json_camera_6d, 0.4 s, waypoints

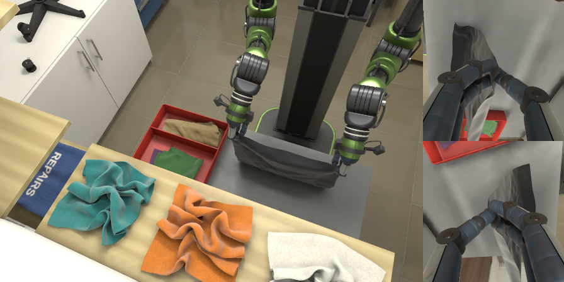R 81 -18 1013, 3 58 81, 53 -70 48, 0, tips 0 -6 146, 12 3 148, -12 4 148. L 377 83 946, 3 58 81, -24 79 -56, 0, tips 0 4 146, 12 -5 148, -12 -5 148. Base. Camera 1183, -8 -48 -88
{"right": {"position": [0.081, -0.018, 1.013], "rotation": [-0.850, -0.414, 0.325, 0.525, -0.702, 0.481], "gripper": 0.000, "thumb": [0.000, -0.006, 0.146], "index": [0.012, 0.003, 0.148], "middle": [-0.012, 0.004, 0.148]}, "left": {"position": [0.377, 0.083, 0.946], "rotation": [0.971, 0.176, -0.160, -0.237, 0.794, -0.561], "gripper": 0.000, "thumb": [0.000, 0.004, 0.146], "index": [0.012, -0.005, 0.148], "middle": [-0.012, -0.005, 0.148]}, "base": [0.000, 0.000, 0.000]}

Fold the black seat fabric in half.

{"right": {"position": [0.072, 0.004, 1.006], "rotation": [-0.851, -0.412, 0.326, 0.525, -0.679, 0.513], "gripper": 0.000, "thumb": [0.000, 0.005, 0.141], "index": [0.012, -0.006, 0.143], "middle": [-0.012, -0.007, 0.143]}, "left": {"position": [0.367, 0.105, 0.938], "rotation": [0.971, 0.182, -0.153, -0.237, 0.769, -0.593], "gripper": 0.000, "thumb": [0.000, -0.008, 0.141], "index": [0.012, 0.006, 0.143], "middle": [-0.012, 0.005, 0.143]}, "base": [0.000, 0.000, 0.000]}
